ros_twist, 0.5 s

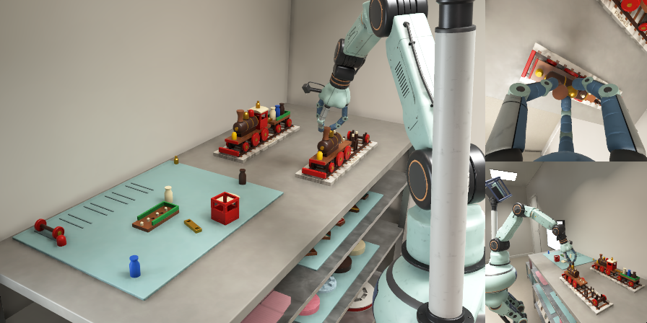R 432 -453 163, 29 -14 -94, -2 -99 15, 28, tips 0 -23 146, 17 10 146, -20 12 146. Base. Camera -183 981 683, 50 -78 -39, -84 -54 1

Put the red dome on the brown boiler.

twist: {linear: {x: 0.000, y: 0.000, z: 0.000}, angular: {x: 0.00, y: 0.00, z: 0.00}}
gripper: {position: 0.039}
thumb: {thumb_x: 0.000, thumb_y: -0.011, thumb_z: 0.001}
index: {index_x: 0.013, index_y: 0.007, index_z: 0.001}
middle: {middle_x: -0.010, middle_y: 0.006, middle_z: 0.001}
cmd_vel: {linear: {x: 0.000, y: 0.000}, angular: {z: 0.000}}
